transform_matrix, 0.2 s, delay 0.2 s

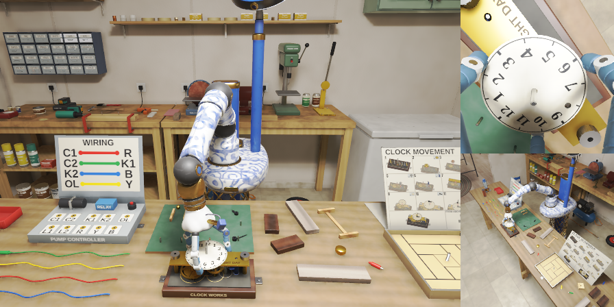R 670 -20 80, 15 17 -97, 37 -92 -10, 104, tips 0 -66 147, 52 30 147, -46 27 147. Base. Camera 1315 72 651, -93 -3 -38, -3 100 0
matrix: 0.917 0.372 0.148 0.670 0.347 -0.923 0.168 -0.020 0.199 -0.103 -0.975 0.080; gripper: 0.104; thumb: 0.000 -0.066 0.147; index: 0.052 0.030 0.147; middle: -0.046 0.027 0.147
base: 0.000 0.000 0.000

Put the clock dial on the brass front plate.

matrix: 0.916 0.372 0.148 0.670 0.347 -0.923 0.167 -0.020 0.199 -0.102 -0.975 0.079; gripper: 0.142; thumb: 0.000 -0.081 0.147; index: 0.068 0.039 0.147; middle: -0.070 0.041 0.147
